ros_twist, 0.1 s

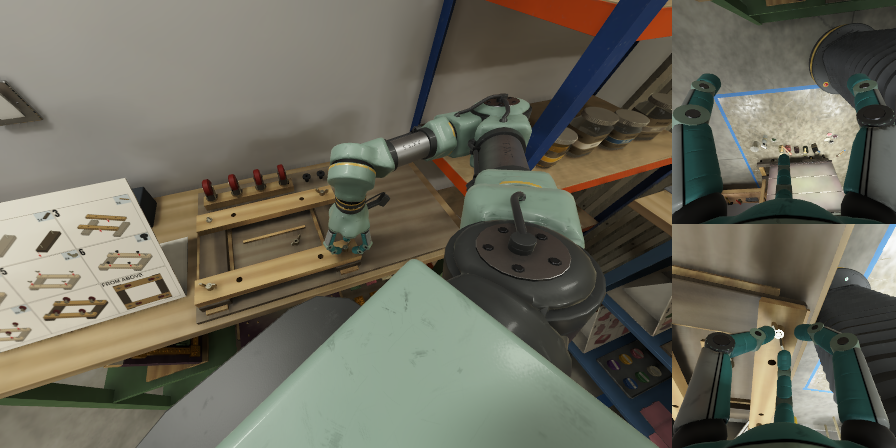R 305 -295 89, 0 0 -100, -74 67 0, 29, tips 0 -21 145, 20 11 147, -21 12 147. L 347 395 282, 0 0 -100, 0 -100 0, 142, tips 0 82 147, 71 -41 147, -71 -41 147. Base. Head -42 52. Camera 80 -51 598, 45 -42 -79, -68 -74 0

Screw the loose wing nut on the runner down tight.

right_twist: {linear: {x: 0.194, y: 0.091, z: 0.045}, angular: {x: 0.01, y: -0.01, z: -0.12}}
right_gripper: {position: 0.000}
right_thumb: {thumb_x: 0.000, thumb_y: 0.080, thumb_z: -0.055}
right_index: {index_x: -0.104, index_y: -0.062, index_z: -0.091}
right_middle: {middle_x: 0.103, middle_y: -0.053, middle_z: -0.085}
left_twist: {linear: {x: -0.004, y: -0.002, z: 0.002}, angular: {x: 0.00, y: 0.00, z: 0.00}}
left_gripper: {position: 0.142}
left_thumb: {thumb_x: 0.000, thumb_y: 0.000, thumb_z: 0.000}
left_index: {index_x: 0.000, index_y: 0.000, index_z: 0.000}
left_middle: {middle_x: 0.000, middle_y: 0.000, middle_z: 0.000}
cmd_vel: {linear: {x: 0.000, y: 0.000}, angular: {z: 0.00}}
head: {pan: 0.00, tilt: 0.00}
